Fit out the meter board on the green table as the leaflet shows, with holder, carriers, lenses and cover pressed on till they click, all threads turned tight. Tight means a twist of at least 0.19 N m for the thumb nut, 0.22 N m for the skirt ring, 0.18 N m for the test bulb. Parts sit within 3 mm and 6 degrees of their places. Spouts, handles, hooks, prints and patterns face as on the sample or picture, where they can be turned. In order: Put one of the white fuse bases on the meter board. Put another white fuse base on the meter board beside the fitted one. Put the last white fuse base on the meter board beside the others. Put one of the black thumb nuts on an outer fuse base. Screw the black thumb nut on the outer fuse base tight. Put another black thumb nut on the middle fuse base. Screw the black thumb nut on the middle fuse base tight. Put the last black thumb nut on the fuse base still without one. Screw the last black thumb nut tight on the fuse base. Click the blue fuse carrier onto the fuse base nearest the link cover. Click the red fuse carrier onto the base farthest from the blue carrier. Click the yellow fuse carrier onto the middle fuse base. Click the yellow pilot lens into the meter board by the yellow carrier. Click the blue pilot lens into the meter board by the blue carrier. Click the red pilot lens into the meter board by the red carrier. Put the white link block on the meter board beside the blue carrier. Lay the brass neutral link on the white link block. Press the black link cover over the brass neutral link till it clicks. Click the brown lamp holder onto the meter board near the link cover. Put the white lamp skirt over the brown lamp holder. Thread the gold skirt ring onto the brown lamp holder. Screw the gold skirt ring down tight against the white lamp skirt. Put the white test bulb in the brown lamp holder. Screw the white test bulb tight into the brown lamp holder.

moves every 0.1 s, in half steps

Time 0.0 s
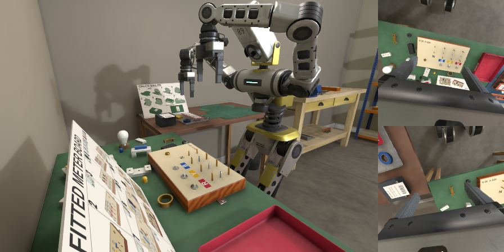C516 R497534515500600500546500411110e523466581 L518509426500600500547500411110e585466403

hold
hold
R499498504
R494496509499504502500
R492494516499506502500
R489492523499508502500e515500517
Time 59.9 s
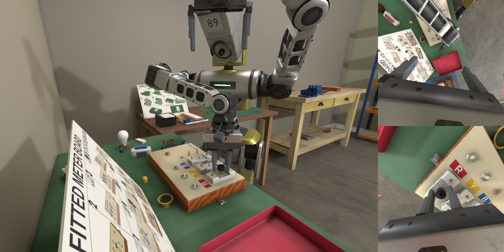C516 R524577384499600500400499497031e471504429 L518487370500600500600500491110e580459394

R500500500500394500500
R500500500500394500500
R500500500502392499500
R500500500502392499500
R500500500499394498500
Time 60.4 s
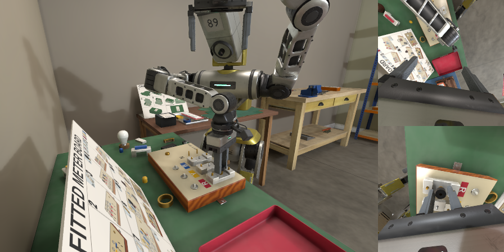C516 R524577384500600500447500415031e470507429 L518487370500600500600500491110e580459394

R500500500499394498500
R500500500500392500500
R500500500500392500500e502500499
R501502502500394500500
R500500500500394500500
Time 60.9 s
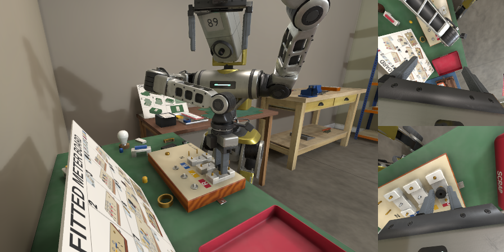C516 R524577384500600500540500408031e469508429 L518487370500600500600500491110e580459393

R500500500500394500500
R500500500500394500500
R500500500500392500500
R500500500499392498500
R500500500499394498500
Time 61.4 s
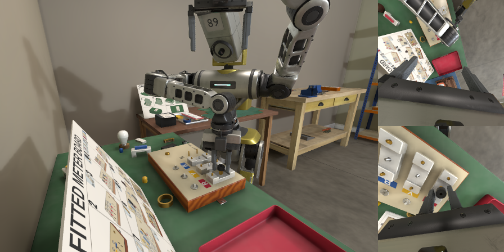C516 R524577384501600500598499482031e469510429 L518487370500600500600500491110e580459393

R500500500500394500500
R500500500500394500500
R500500500500392500500
R500500500498416501500
R500500500498458501500
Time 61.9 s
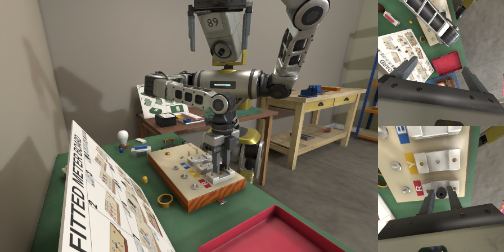C516 R524577384500600500578500562031e469512429 L518487370500600500600500491110e580459393

hold
hold
R500500500500500500469
hold
hold
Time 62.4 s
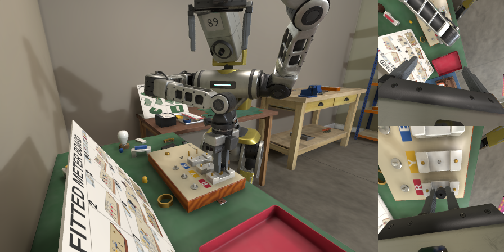C516 R524577384500600500577500564024e469512429 L518487370500600500600500491110e580459393

hold
R500500500502524499500
R500500500502566499500
R500500500500596500500
R500500500500606500500
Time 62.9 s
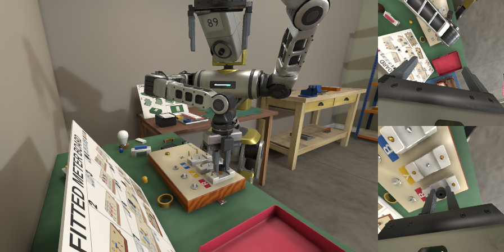C516 R524577384500600500598500519024e469512429 L518487370500600500600500491110e580459393

R499500498500606500500
R499500498500606500500e503486500
R499500498500606500500
R499500498500608500500
R499500498500608500500
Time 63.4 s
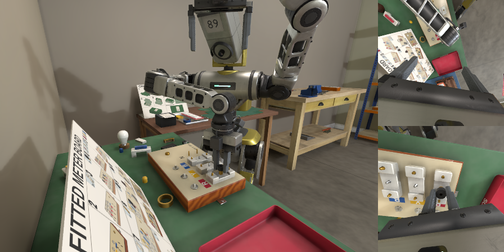C516 R524577384500600500571500429024e469509429 L518487370500600500600500491110e580460394

R499500498500608500500
R499500498500606500500
R499500498500606500500
R499500498500608500500
R499500498500608500500
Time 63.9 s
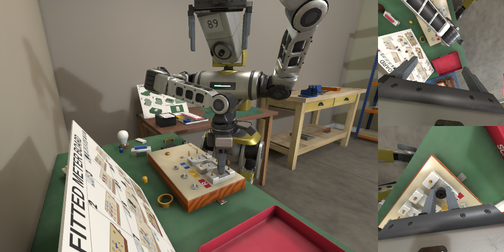C516 R524577384500600500481500402024e470508429 L518487370500600500600500491110e580460394

R499500498500606500500
R500500500500606500500
R500500500500608500500
R500500500500608500500
R500500500500606500500
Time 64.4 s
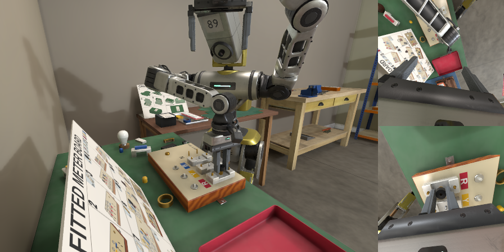C516 R524577384500600500408500460024e470506429 L518487370500600500600500491110e580460394

R500500500500606500500
R500500500500608500500
R500500500500608500500
R500500500500606500500
R500500500500606500500
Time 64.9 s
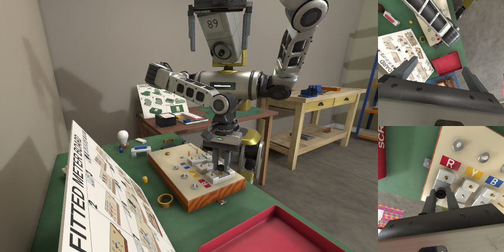C516 R524577384500600500415500553024e471503429 L518487370500600500600500491110e580460394

R500500500500606500500
R500500500500608500500
R500500500500608500500
R500500500500606500500
R500500500500606500500
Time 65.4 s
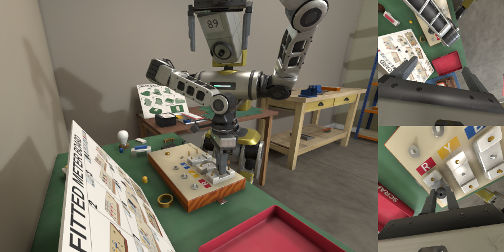C516 R524577384500600500497500600024e473500429 L518487370500600500600500491110e580460394

R500500500500608500500e510478500
R500500500500584500500
R500500500500542500500
hold
hold
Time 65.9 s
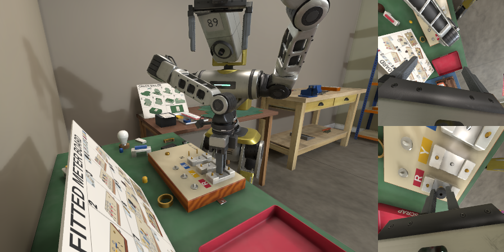C516 R524577384500600500543500590024e474496429 L518487370500600500600500491110e580459393

hold
R500500500500500500510
R500500500500500500508
hold
hold
R500500500500476500500
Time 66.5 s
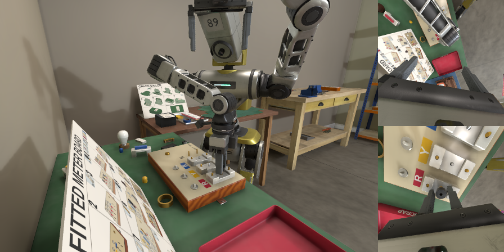C516 R524577384500600500544500590032e474496429 L518487370500600500600500491110e580459394

R500500500500436500500
R500500500500406500500
R500500500500394500500
R499500498500392500500
R500500500500394500500
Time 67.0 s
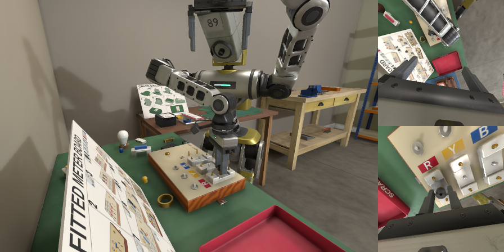C516 R524577384500600500466500594032e473500429 L518487370500600500600500491110e580459394

R500500500500394500500
R500500500500394500500
R500500500500394500500
R500500500500392500500
R500500500500392500500
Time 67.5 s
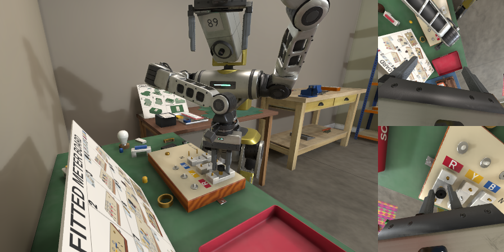C516 R524577384500600500403500525032e471504429 L518487370500600500600500491110e580459394

R500500500500394500500
R500500500500394500500
R500500500500394500500
R500500500500392500500
R500500500500392500500
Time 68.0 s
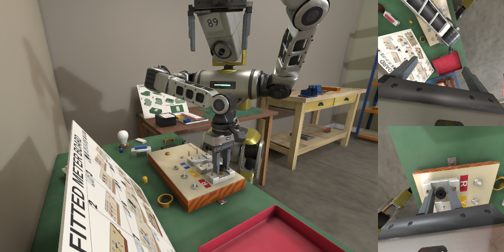C516 R524577384499600500425499434032e470507429 L518487370500600500600500491110e580459394

R500500500502394499500
R500500500500394500500
R500500500499394498500
R500500500500392500500
R500502500500392500500
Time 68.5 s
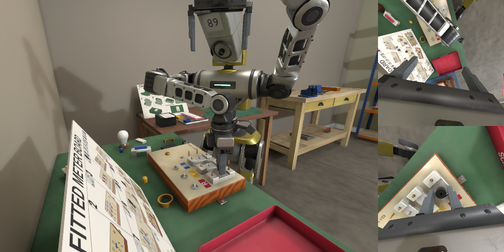C516 R524577384500600500512500401032e469509429 L518487370500600500600500491110e580459394

R502500499500394500500
R500500500500394500500
R500500500500392500500
R500500500500392500500e500502500
R500500500500394500500
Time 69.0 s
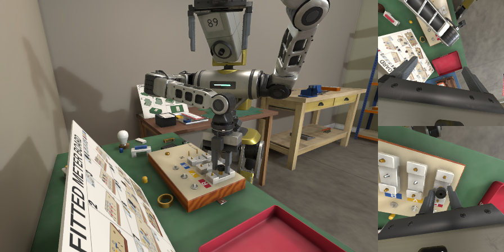C516 R524577384500600500589500454032e469511429 L518487370500600500600500491110e580459394

R500500500500394500500
R500500500500394500500
R500500500500394500500
R500500500500394500500
R500500500500416500500
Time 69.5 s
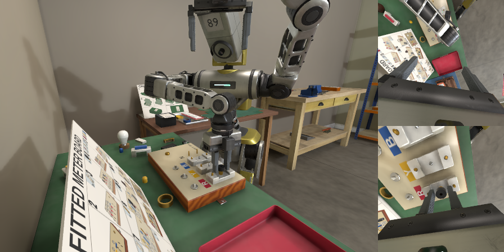C516 R524577384500600500588500547032e469512429 L518487370500600500600500491110e580459393

R500500500500456500500
hold
hold
R500500500500502500468
hold
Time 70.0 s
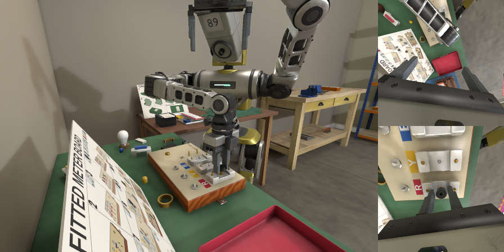C516 R524577384500600500577499563023e469512429 L518487370500600500600500491110e580459393

hold
hold
R500500500500524500500
R500500500500564500500
R500500500500594500500
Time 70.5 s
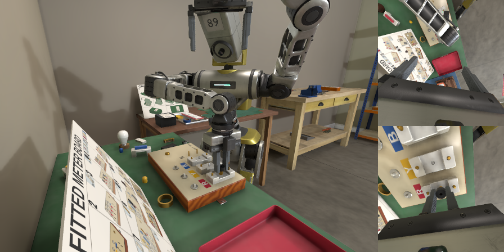C516 R524577384500600500593500537022e469512429 L518487370500600500600500491110e580459393

R500500500500606500500
R500500500500608500500e502490499
R500500500500606500500 Le500500500
R500500500500606500500e504488499
R500500500500606500500 Le498506501
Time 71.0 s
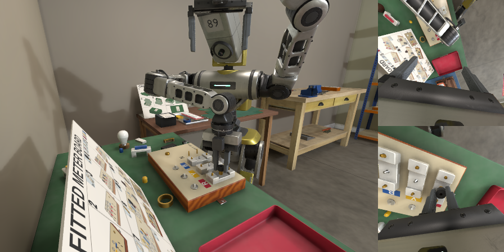C516 R524577384500600500583499444022e469510429 L518487370500600500600500491110e580460394

R500500500500608500500
R500500500502608499500
R500500500502606499500
R500500500500606500500
R500500500501608502500
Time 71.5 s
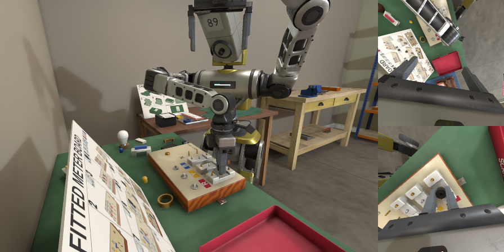C516 R524577384500600499501499400022e469508429 L518487370500600500600500491110e580459393

R500500500502608499500
R500500500500606500500
R500500500500606500500
R500500500502608499500
R500500500502608499500
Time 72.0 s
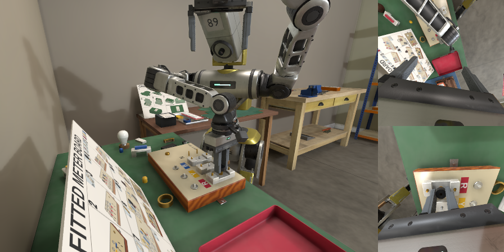C516 R524577384500600500418500443022e470506429 L518487370500600500600500491110e580459393

R500500500500606500500
R500500500500606500500
R500500500502608499500
R499500498500608500500
R499500498500606500500
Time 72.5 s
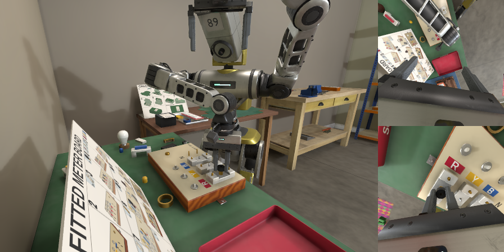C516 R524577384500600500407500536022e471504429 L518487370500600500600500491110e580459393

R499500498500606500500
R500500500500608500500
R500500500500608500500
R500500500500606500500
R500500500500606500500
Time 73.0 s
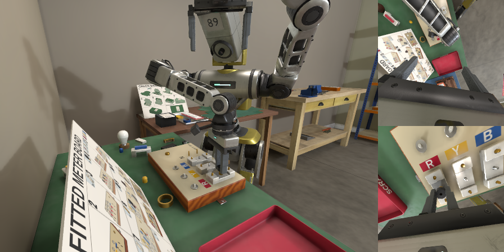C516 R524577384500600500477500597022e472501429 L518487370500600500600500491110e580459393

R500500500500608500500
R500500500500608500500
R500500500500584500500
R500500500502542499500
hold
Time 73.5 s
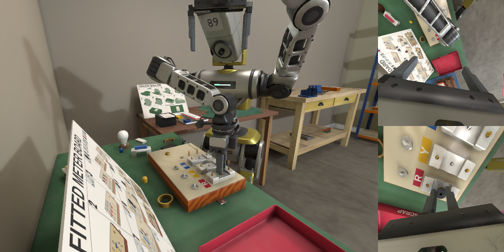C516 R524577384500600500544500590022e474498429 L518487370500600500600500491110e580459393

hold
R500500500500500500510
R500500500500500500509
hold
hold
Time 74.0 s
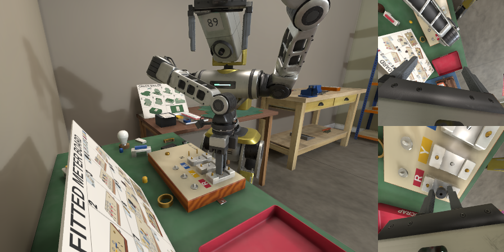C516 R524577384500600500544500590031e474498429 L518487370500600500600500491110e580459393

R500500500502492499500
R500500500502456499500
R500500500500418500500
R499500498500398500500
R500500500500394500500
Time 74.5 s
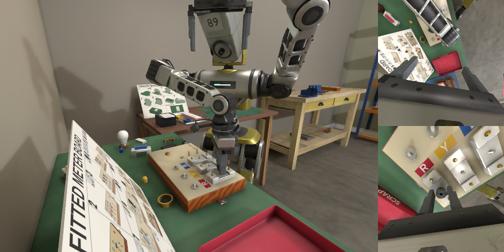C516 R524577384500600501486499599031e473500429 L518487370500600500600500491110e580459393

R500500500500394500500
R500500500500392500500
R500500500499392498500
R500500500499394498500
R500500500498394501500
